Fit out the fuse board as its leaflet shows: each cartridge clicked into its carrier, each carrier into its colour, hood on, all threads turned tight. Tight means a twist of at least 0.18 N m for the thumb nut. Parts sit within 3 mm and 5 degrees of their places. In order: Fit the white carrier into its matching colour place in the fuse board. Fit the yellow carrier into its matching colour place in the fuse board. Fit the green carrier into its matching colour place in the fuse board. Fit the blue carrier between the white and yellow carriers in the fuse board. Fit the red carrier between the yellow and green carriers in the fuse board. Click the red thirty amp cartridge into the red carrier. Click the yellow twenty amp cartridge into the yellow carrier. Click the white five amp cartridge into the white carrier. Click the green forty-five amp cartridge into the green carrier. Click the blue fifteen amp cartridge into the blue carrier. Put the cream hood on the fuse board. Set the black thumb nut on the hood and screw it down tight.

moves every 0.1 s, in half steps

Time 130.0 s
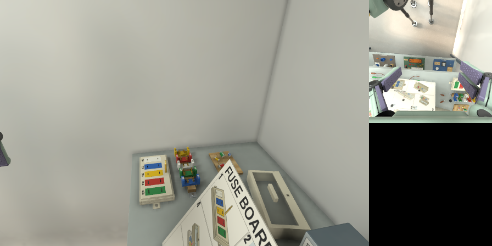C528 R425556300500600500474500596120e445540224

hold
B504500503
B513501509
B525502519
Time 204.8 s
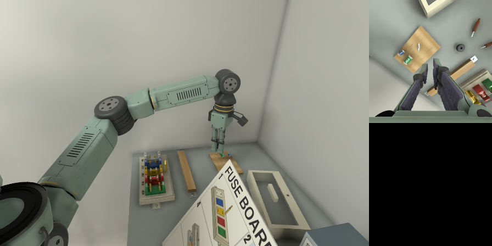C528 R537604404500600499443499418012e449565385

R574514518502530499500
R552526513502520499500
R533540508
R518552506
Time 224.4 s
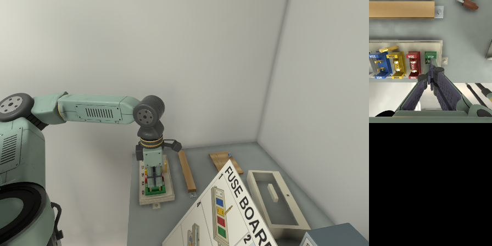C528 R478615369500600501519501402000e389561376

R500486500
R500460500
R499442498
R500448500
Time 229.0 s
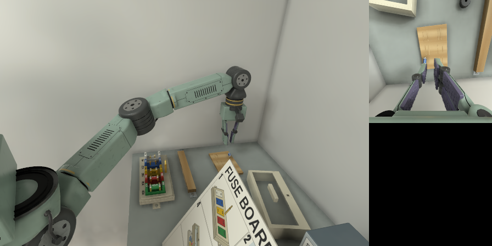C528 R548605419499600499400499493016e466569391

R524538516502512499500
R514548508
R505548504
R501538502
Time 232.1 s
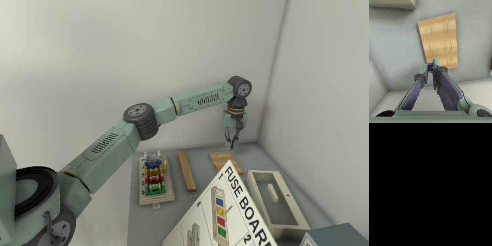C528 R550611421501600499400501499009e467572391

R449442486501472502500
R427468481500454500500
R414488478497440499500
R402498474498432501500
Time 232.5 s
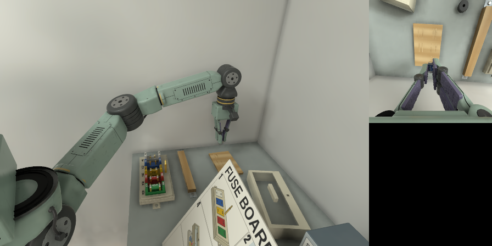C528 R537603417501600501405501469009e451567396

R397500474497432502500
R394500473497432502500
R394500473497432502500
R396500472498434501500
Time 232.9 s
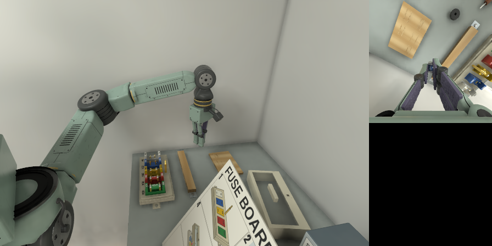C528 R515603411501600501431501428009e428565399

R395500471498434501500
R393502472496432500500
R396502472496432500500
R397500474498434501500
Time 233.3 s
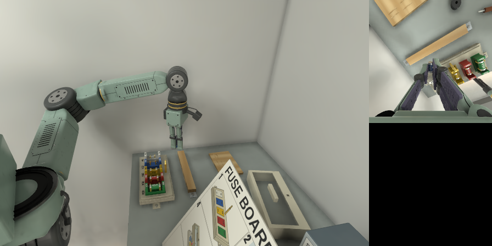C528 R493603405501600500472501404009e405562395

R396500472499434503500
R418504477498442501500
R441510484498452501500
R463524490498472501500
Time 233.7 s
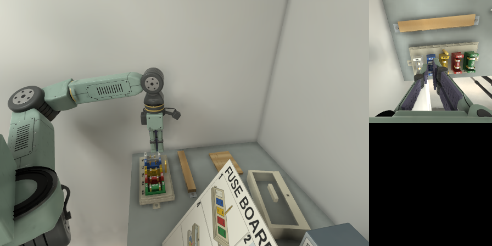C528 R476604400500600501514501401009e388560387

R474540492498490501500
R486544497
R494536499
R500520500
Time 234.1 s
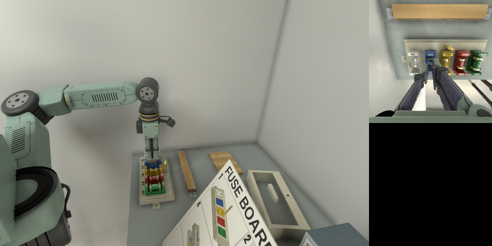C528 R472612399500600500518500402009e384563387

R500508500
hold
hold
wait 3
R500506500
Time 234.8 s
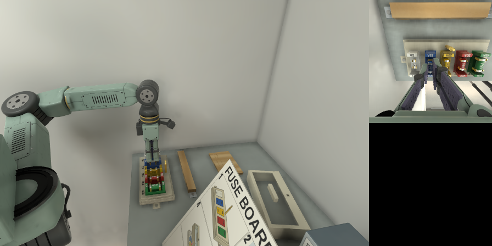C528 R472613399500600500518500402009e384563387

R500510500
R500514500
R500512500
hold
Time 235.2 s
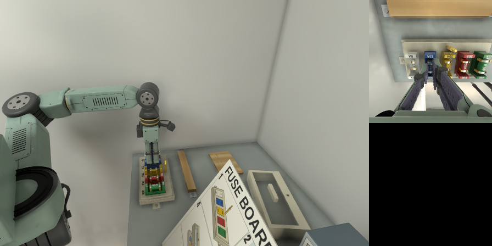C528 R472615399500600500518500402009e384564387

hold
hold
R501500502499498498510
R501500502500498500505
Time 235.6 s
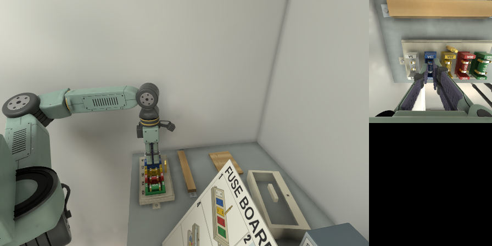C528 R473615400500600500519500402012e383565387

R500500500500500500500
hold
R500496500
R500490500
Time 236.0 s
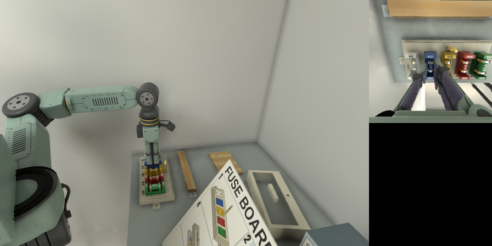C528 R473615400500600500519500402014e384565387

R500488500500500500486
hold
hold
hold
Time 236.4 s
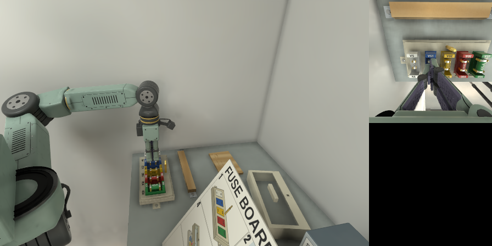C528 R473614400500600500519500402000e384564387

R500502500
R500506500
R500512500
R500514500
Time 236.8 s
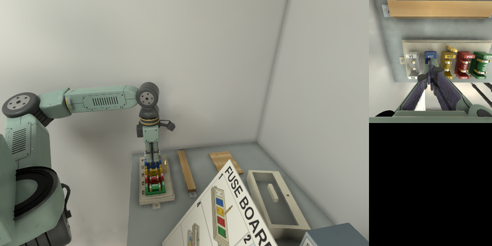C528 R473615400500600500519500402000e384564387

R500514500
R500514500
R500514500
hold
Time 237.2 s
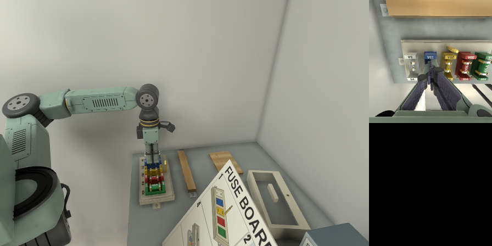C528 R473616399500600500519500402000e383565387

hold
R498494501
R502474499500500500524
R512442497
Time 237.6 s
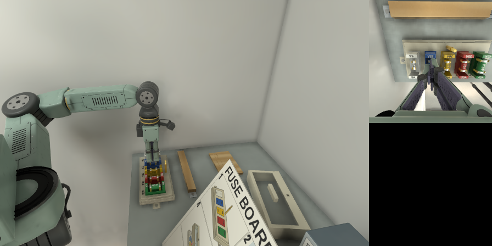C528 R473613399500600500519500402001e383564387

R526424489500498500500
R541444482500486500500
R555474478500472500500e551474514
R574492471500464500500e570496530
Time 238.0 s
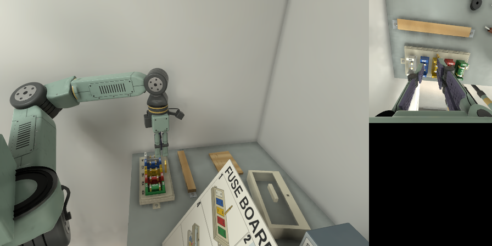C528 R482603395500600500531500405030e392557388

R587496466500462500500e583492529
R597496459500460500500e597494528
R597496459500460500500e599498524
R599498458500460500500e601496515
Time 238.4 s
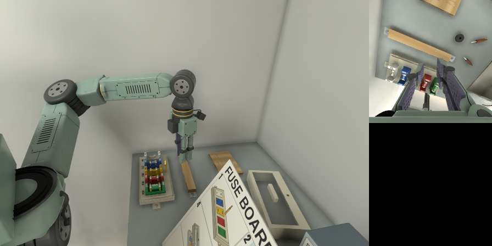C528 R503602387500600500557500418030e411556394

R595498460500462500500e601504511
R597496459501462497500e601502504
R600498460501460497500e598496496
R600498460501460497500e604504493
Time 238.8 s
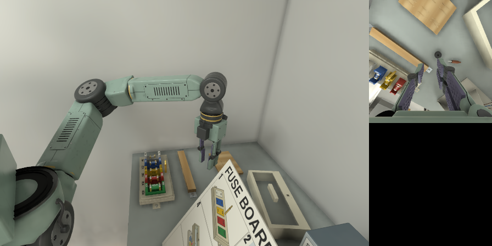C528 R523601379500600500578500438030e433556395

R597496459500462500500e602508487
R597498459500460500500e600500476
R595498460502460499500
R597496459501462497500
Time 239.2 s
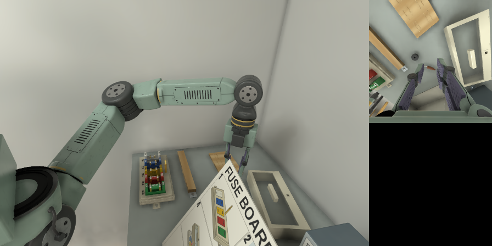C528 R544601370499600500593501463030e455556390

R600496460501462497500
R596496462501462497500
R590498463501462497500
R576506470502468499500
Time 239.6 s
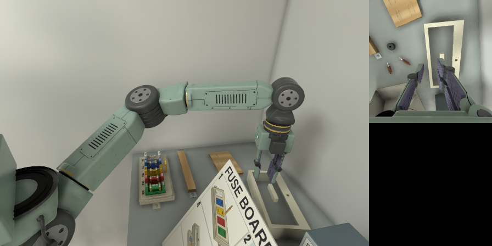C528 R563600362499600499599501489030e474555379

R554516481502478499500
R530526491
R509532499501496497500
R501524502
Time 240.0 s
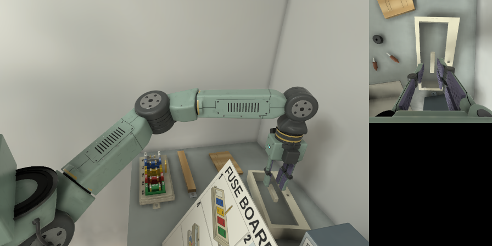C528 R569606360500600500600500497030e481558376

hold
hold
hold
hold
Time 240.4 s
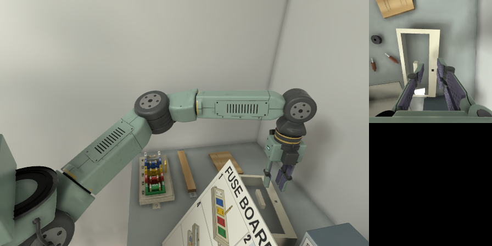C528 R569606360500600500600500496030e481558376

hold
hold
R494506494500504500500
R488514488500506500492
R488526488
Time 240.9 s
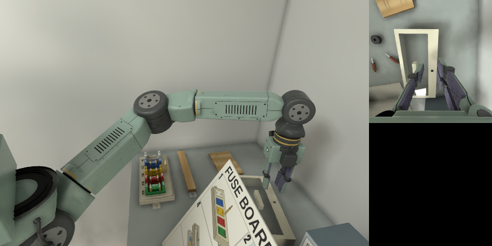C528 R568607359500600500600500494029e480558377

R493532493
R496532498
R499526498
R500514500
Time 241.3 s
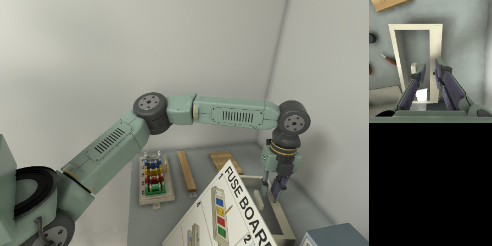C528 R567613358500600500600500494022e479560379

hold
hold
R500500500500502500478
hold
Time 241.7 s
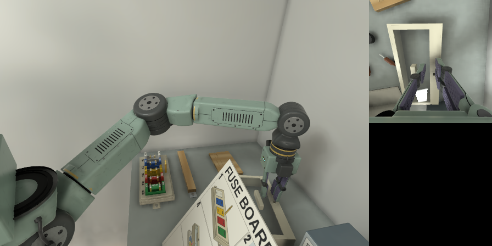C528 R567614358500600500600500493022e479561379

hold
hold
hold
hold
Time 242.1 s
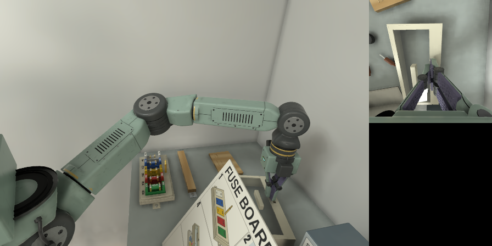C528 R567614358500600500600500493000e479561379

hold
hold
R500486500
R494472499500500500530
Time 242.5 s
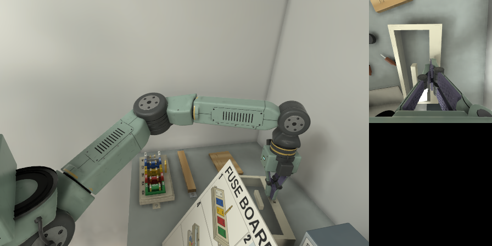C528 R567613358500600500600500493000e479560379

R473464486500498500500
R453466477e469488519
R453476477e472506524
R465486484e481508519
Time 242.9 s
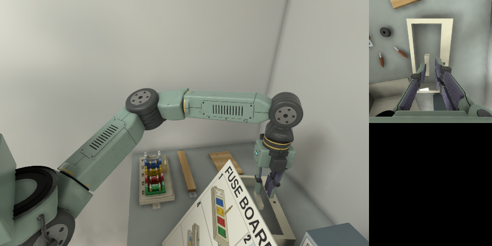C528 R559606355501600500600499494020e474558382

R483496492
R493498497
hold
hold
hold
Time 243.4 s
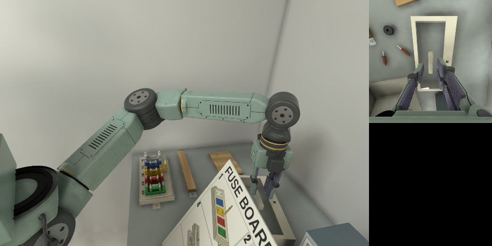C528 R557606353500600500600500494030e472558383

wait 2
R500508500500500500492
R500518500
R500528500
R502532499500498500500
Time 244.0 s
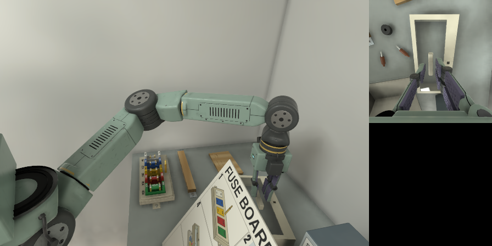C528 R557609353500600500600500494022e472560383

R502530499
R500524500
R500514500
hold
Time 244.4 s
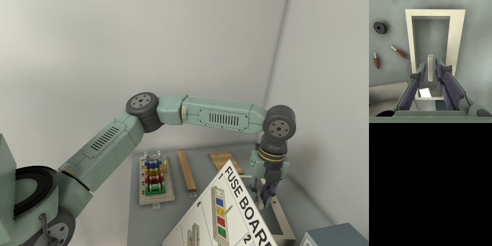C528 R557614353500600500600500495022e473562384

hold
R500500500500500500478
hold
hold
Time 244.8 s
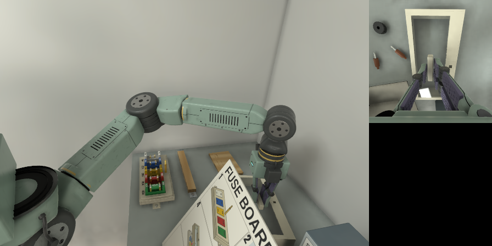C528 R557614353500600500600500495012e473562384

hold
hold
hold
hold
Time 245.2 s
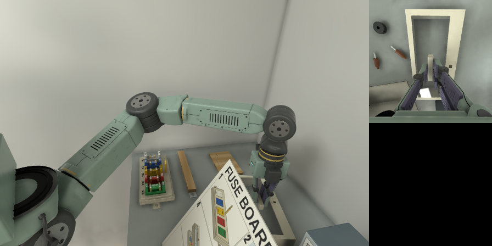C528 R557614353500600500600500495012e473562384

hold
R500482500
R500460500
R498428501
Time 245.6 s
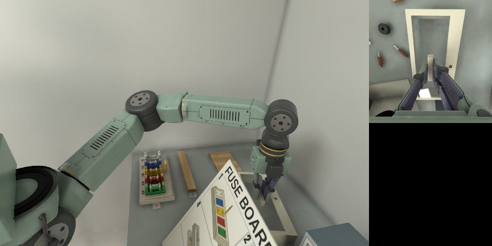C528 R557609353500600500600500495012e473560384

R494406501
R476398510
R453408519
R428438532500494500500
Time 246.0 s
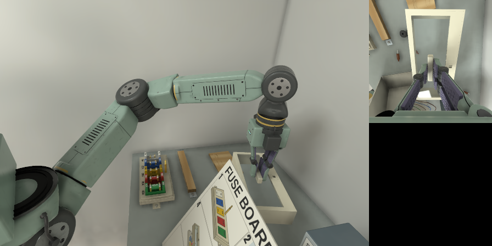C528 R552591355500600500600500495012e468551382

R407468540500490500500
R397490547499488503500e401498542
R394498546499490503500
R396500545499492503500
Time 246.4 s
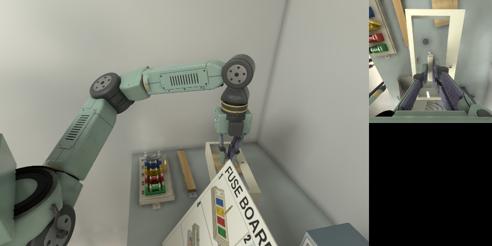C528 R529587365501600500600499502012e448549389

R393500547499490503500
R396500545498490501500
R394502546498490501500
R394500546501492502500
